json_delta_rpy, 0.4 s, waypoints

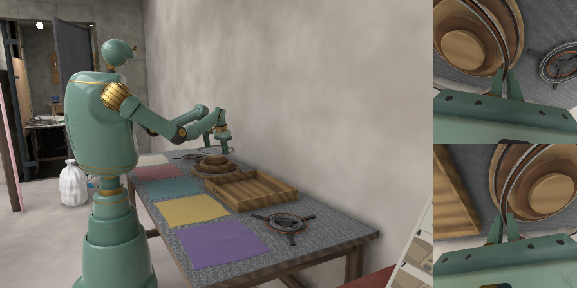R 601 -108 139, 19 2 -98, -15 99 -1, 10. L 571 92 140, 19 3 -98, -16 99 0, 10. Base. Camera -36 -1573 540, 36 91 -22, 93 -37 -1

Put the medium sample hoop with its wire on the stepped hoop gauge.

{"right": {"position": {"x": -2.8, "y": 2.7, "z": -37.2}, "rotation": {"roll": 0.0, "pitch": -0.1, "yaw": -0.2}, "grip": 0.00}, "left": {"position": {"x": -2.7, "y": 2.7, "z": -36.6}, "rotation": {"roll": 0.1, "pitch": 0.0, "yaw": 0.0}, "grip": 0.00}, "base": {"forward": 0.0, "left": -0.1, "turn_left": 0.0}}
